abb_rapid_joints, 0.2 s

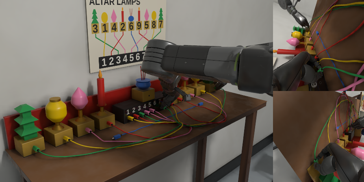R joints 84 56 -95 50 122 -54 -135, 613 -503 34, 62 -27 -73, -11 90 -42, 1, tips 15 35 124, 16 56 125, 6 45 62, -10 43 56, -22 42 51. L joints 93 8 -115 69 73 -22 -14, 620 -70 33, 54 8 -84, -12 99 1, 0, tips 13 -36 124, 17 -56 126, 7 -45 63, -10 -43 56, -22 -42 51. Torso joints 262. Base. Camera -154 809 469, 70 -64 -30, -68 -74 -1
T_ROB_R: MoveAbsJ [83.7,56.5,-95.3,50.3,122.0,-54.2,-134.6], vmax, fine, tool0;
T_ROB_R: g_MoveTo 1.0;
T_ROB_R: Set_thumb [15.3,34.7,123.8];
T_ROB_R: Set_index [16.0,56.4,125.4];
T_ROB_R: Set_middle [6.4,44.9,62.2];
T_ROB_R: Set_ring [-10.0,42.7,55.9];
T_ROB_R: Set_little [-21.8,41.8,51.0];
T_ROB_L: MoveAbsJ [93.0,8.1,-115.1,69.3,72.5,-21.6,-14.3], vmax, fine, tool0;
T_ROB_L: g_MoveTo 0.0;
T_ROB_L: Set_thumb [13.3,-36.4,123.9];
T_ROB_L: Set_index [17.2,-56.4,125.7];
T_ROB_L: Set_middle [6.9,-44.8,62.9];
T_ROB_L: Set_ring [-10.4,-43.4,55.9];
T_ROB_L: Set_little [-22.1,-42.4,50.6];
Set_torso [262.0];
Set_base [0.0,0.0,0.0];

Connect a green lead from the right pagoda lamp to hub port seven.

T_ROB_R: MoveAbsJ [83.5,55.4,-95.0,48.6,122.2,-54.6,-135.3], vmax, fine, tool0;
T_ROB_R: g_MoveTo 0.0;
T_ROB_R: Set_thumb [16.3,46.6,119.8];
T_ROB_R: Set_index [18.0,43.6,120.5];
T_ROB_R: Set_middle [6.4,44.9,62.7];
T_ROB_R: Set_ring [-10.1,42.3,56.2];
T_ROB_R: Set_little [-21.4,41.8,50.9];
T_ROB_L: MoveAbsJ [92.8,7.7,-115.1,68.0,74.5,-21.3,-16.5], vmax, fine, tool0;
T_ROB_L: Set_thumb [18.4,-64.4,111.1];
T_ROB_L: Set_index [21.2,-29.4,112.2];
T_ROB_L: Set_middle [6.8,-44.9,62.9];
T_ROB_L: Set_ring [-10.6,-43.7,55.7];
T_ROB_L: Set_little [-21.5,-41.9,50.7];
Set_base [-0.1,0.0,0.0];
